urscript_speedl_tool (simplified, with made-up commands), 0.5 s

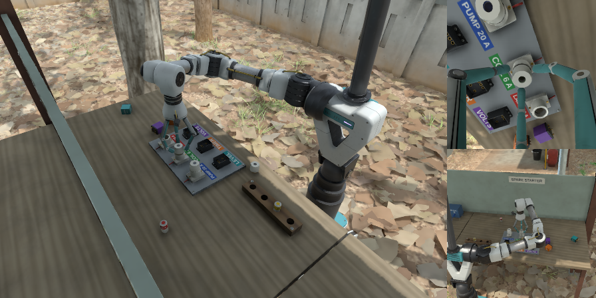R -167 692 811, -1 100 0, -96 -1 28, 45, tips 0 -29 199, 25 14 199, -25 14 200. Base. Camera 775, 0 65 76, 100 -1 0

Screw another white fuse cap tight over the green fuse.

speedl(in_tool([0.000, 0.001, 0.001, 0.00, 0.01, -0.36]), a=5)
rq_move(189)
set_thumb([0.000, 0.000, 0.000])
set_index([0.000, 0.000, 0.000])
set_middle([0.000, 0.000, 0.000])
set_base([0.000, 0.000, 0.000])
